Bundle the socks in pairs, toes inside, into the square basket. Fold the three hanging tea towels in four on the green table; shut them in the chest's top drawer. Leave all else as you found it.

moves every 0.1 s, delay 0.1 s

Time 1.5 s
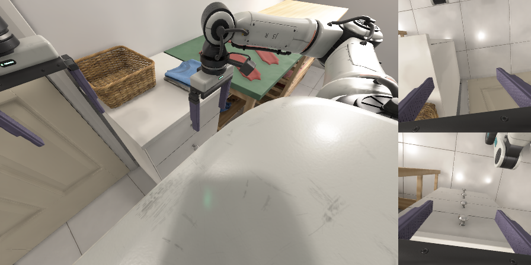C552 R510590343500600500433500426128e585533344 L423566315500600500433500426128e411514242 E452552

hold
E491490
E468465
E440433
E419409
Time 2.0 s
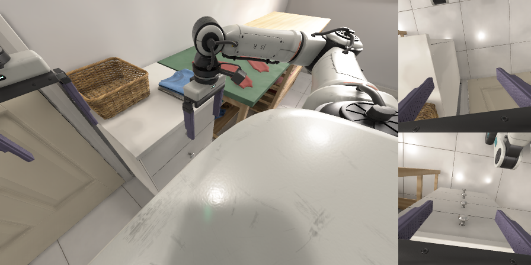C545 R498592342500600500442500419128e572535351 L415568303500600500442500419128e410515230 E445545

E414404
E427419
E455450
hold
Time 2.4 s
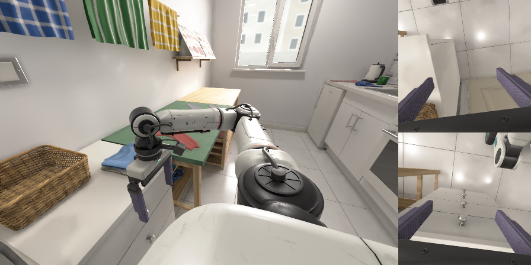C524 R463598332500600500471500404128e530541364 L397575268500600500471500404128e417522197 E427524

hold
hold
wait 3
E502500
E518499
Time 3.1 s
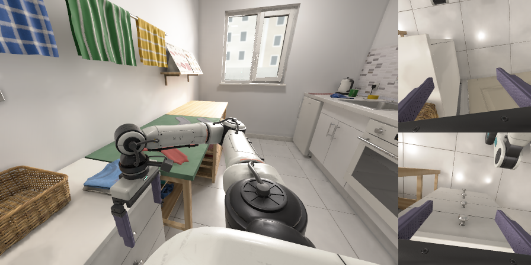C522 R461599330500600500473500404128e527542364 L396575266500600500474500404128e418522195 E425522

E545499
E578498
E608497
E630496
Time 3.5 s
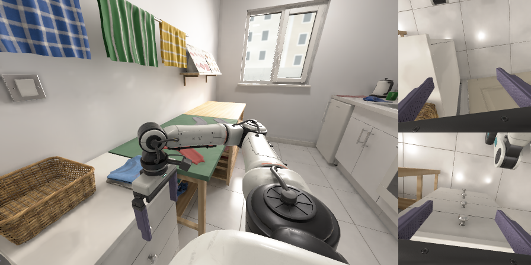C522 R484599337500600500453500412128e555542355 L406575287500600500453500412128e412523214 E438522

E641495
E640495
E626496
E602497
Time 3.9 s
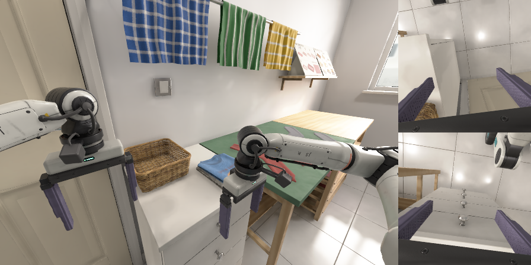C521 R547599327500600500411500454128e617542301 L456576330500600500411500454128e418523267 E473520

E568498
hold
hold
hold
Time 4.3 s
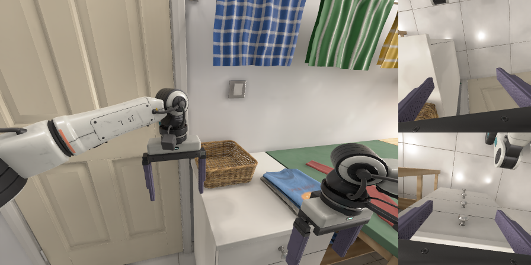C520 R573599309500600500402500482128e633543264 L487576339500600500402500482128e433523289 E489520

hold
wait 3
E507500
E526500
E556500
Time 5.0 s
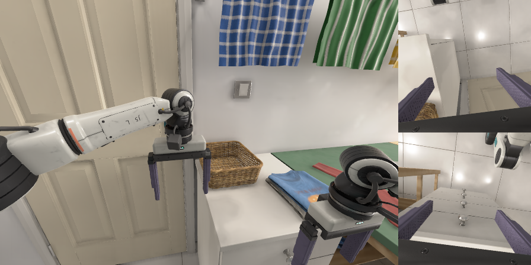C520 R575599307500600500401500485128e633543261 L490576339500600500401500485128e434523291 E491520

E588500
E617500
E637500
E648500
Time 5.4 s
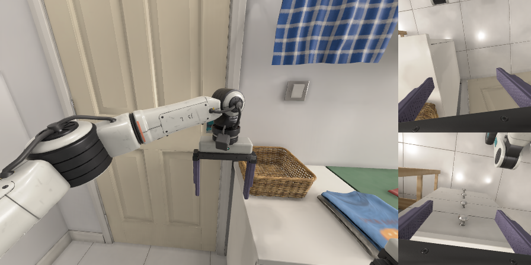C520 R599599272500600500403500524128e635543207 L533576335500600500403500524128e463523312 E514520

E649500
E639500
E619500
E590500
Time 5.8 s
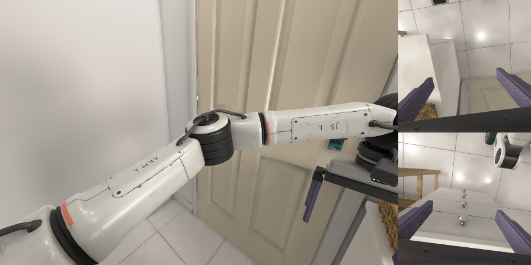C520 R604599204500600500437500577128e594543131 L589576294500600500437500577128e519523318 E550520

E555500
hold
hold
hold
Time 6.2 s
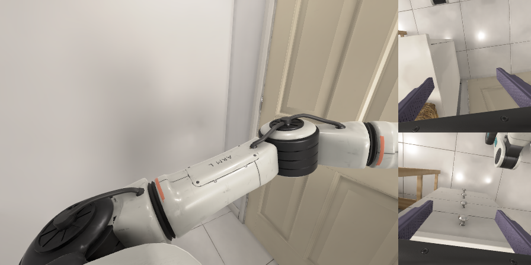C520 R595599179500600500458500591128e567543111 L602576271500600500457500591128e540523310 E565520

hold
hold
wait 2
E491498
E472492
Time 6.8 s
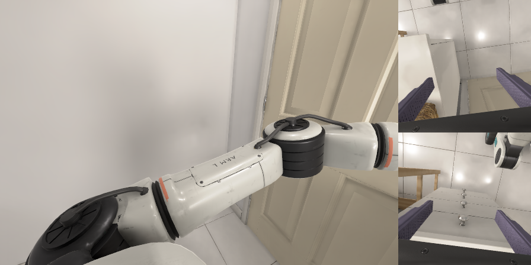C520 R595599180500600500457500590128e567543111 L602576271500600500457500590128e540523310 E564520

E445484
E416476
E390469
E368463
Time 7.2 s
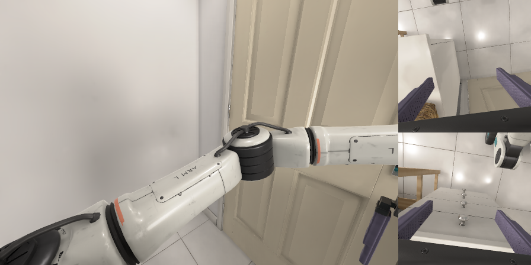C515 R606601212500600500431500573128e601544137 L584578300500600500431500572128e512525318 E546515

E351458
E340455
E335454
E337455
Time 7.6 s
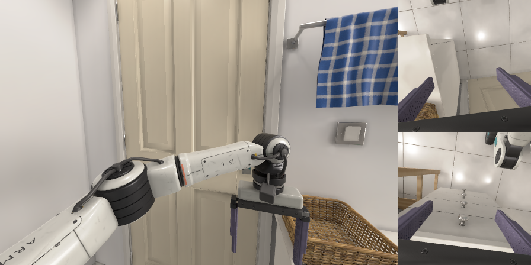C504 R593605283500600500401500512128e637548222 L520582337500600500401500512128e453529306 E507504

E346457
E362461
E383467
E409475
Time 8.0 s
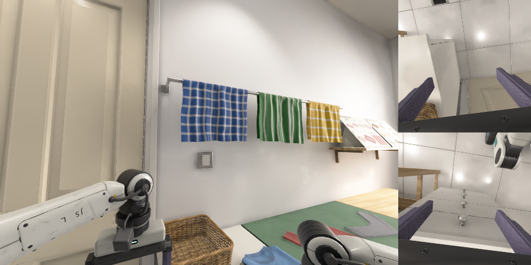C494 R543609328500600500413500451128e614552305 L452585328500600500413500451128e417533263 E470493

E438483
hold
hold
hold
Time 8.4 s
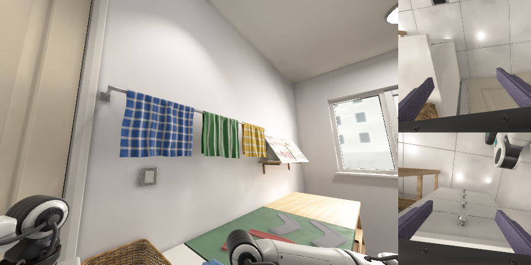C490 R521610335500600500425500434128e595553328 L432587316500600500425500433128e412534245 E458490

hold
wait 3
R500499500 L500499500
R500496500e500496500 L500496500e500496500
R500490500e500490500 L500490500e500490500
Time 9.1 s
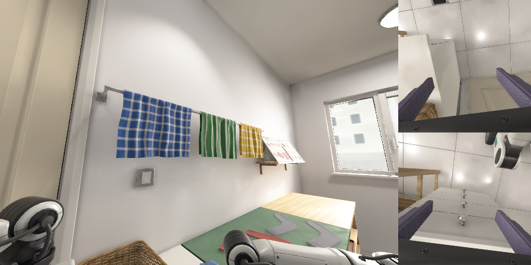C490 R521610335500600500426500433128e595553328 L432586315500600500426500433128e412534244 E458490

R500485500e500484500 L500485500e500484500
R500480500e500481500 L500480500e500481500
R500476500e499479500 L500476500e501478500
R500477500e499480500 L500477500e501478500
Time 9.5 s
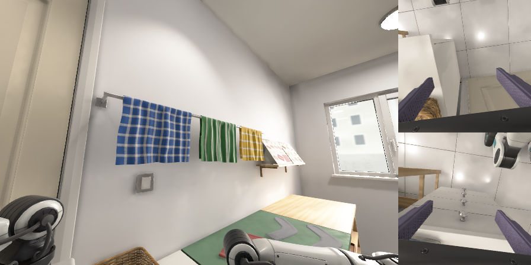C490 R521609335500600500426500433128e595553328 L432585315500600500426500433128e412533245 E458490

R500478500e500480500 L500478500e501479500
R500481500e500481500 L501481500e500481500
R500481500e500481500 L501481500e500481500
R500481500e500481500 L500480500e500481500
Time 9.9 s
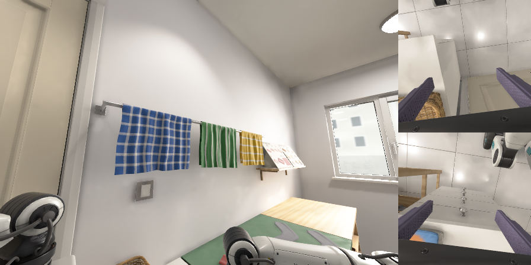C490 R521608335500600500426500433128e595553329 L432585315500600500426500433128e412533245 E458490

R500481500e500481500 L500481500e500481500
R500482500e500481500 L500483500e499482500
R500481500e500480500 L500482500e499481500
R500479500e500479500 L500478500e500479500
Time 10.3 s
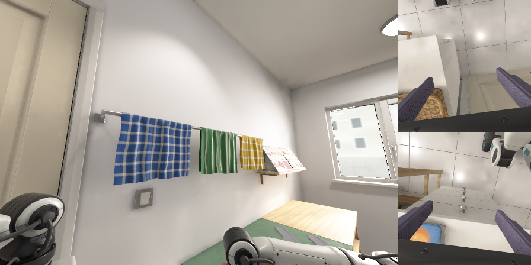C490 R521609335500600500426500433128e595553329 L432585315500600500426500433128e412533245 E458490

R500478500e500479500 L500478500e500478500
R500478500e500478500 L500479500e500478500
R500479500e500478500 L500480500e500479500
R500481500e500480500 L500480500e500480500
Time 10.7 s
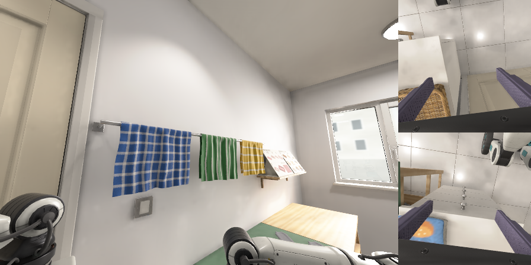C490 R521608335500600500426500433128e595553329 L432585315500600500426500433128e412533245 E458490

R500480500e500480500 L500479500e500480500
R500480500e500479500 L500480500e500480500
R500483500e501481500 L500483500e499482500
R500488500e501483499 L500488500e498484500
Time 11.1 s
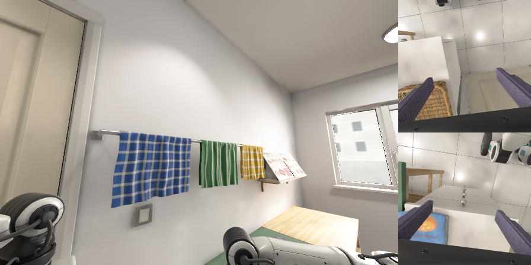C490 R521609335500600500426500433128e595553329 L432585315500600500426500433128e412534245 E458490

R500494500e501490500 L500494500
R500498500e500498500
hold
hold
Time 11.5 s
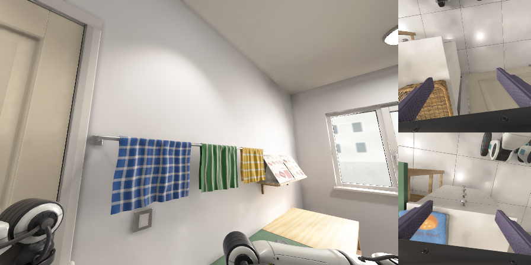C490 R521610335500600500426500433128e595554328 L432587315500600500426500433128e412534244 E458490

hold
hold
L492504482
L485509464
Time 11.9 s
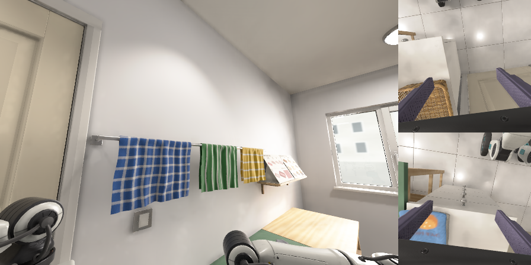C490 R521610335500600500426500433128e595554328 L431587312500600500426500433128e408534242 E458490

L481510457
L482510457
L483511457
L483511457
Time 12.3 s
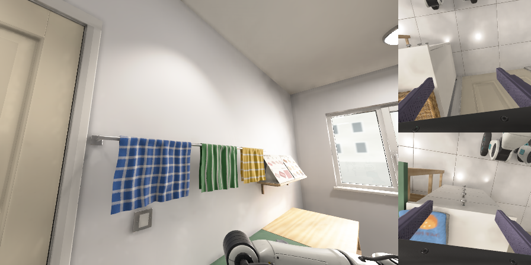C490 R521610335500600500426500433128e595554328 L423592294500600501426500433128e393538225 E458490

L483510457
L483510457
L483511457
L482511456
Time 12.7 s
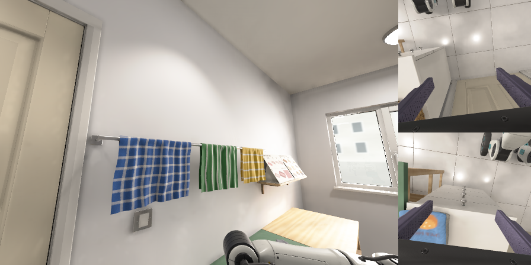C490 R521610335500600500426500433128e595554328 L415597275500600501426500433128e385542207 E458490

L482511457e490505455
L483510457
L483510458
L483510458
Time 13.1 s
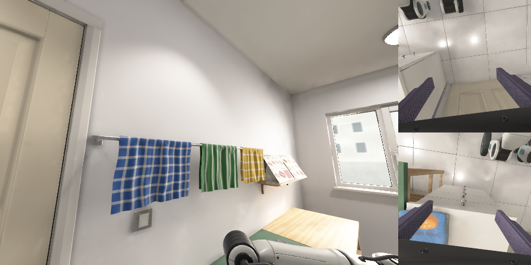C490 R521610335500600500426500433128e595554328 L407601256500600501426500433128e381545186 E458490

L483510458
L483510458
L483511457
L483510458
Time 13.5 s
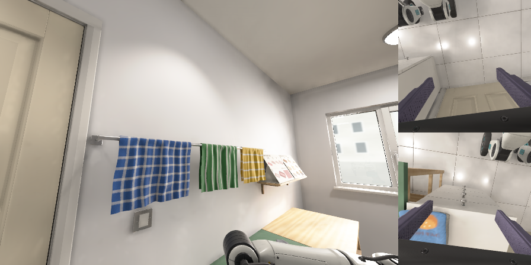C490 R521610335500600500426500433128e595554328 L400606237500600501426500433128e384549164 E458490

L483510458
L484509461
L490506476
hold
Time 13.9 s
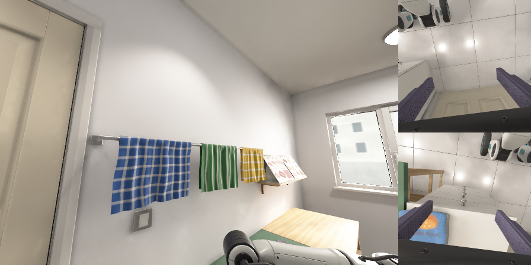C490 R521610335500600500426500433128e595554329 L393610221500600501426501433128e392552147 E458490

hold
hold
hold
B500500497
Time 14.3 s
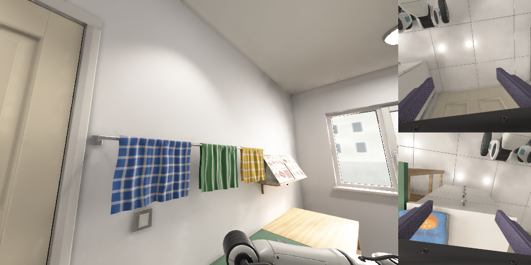C490 R521610335500600500426500433128e595554328 L393610221500600500426500433128e391552147 E458490

L500500500 B500500492
B500500486
B500500480
R501500500 B500500474
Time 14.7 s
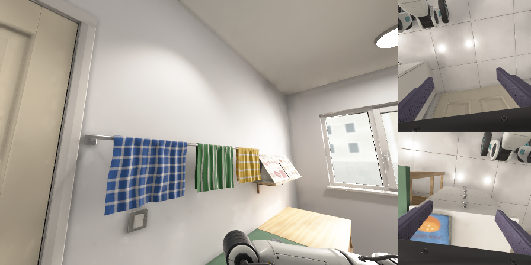C490 R521610335500600500426500433128e595554329 L393610221500600500426500433128e391552147 E458490

B500500469
B500500464
L500500501 B500500459
B500500454
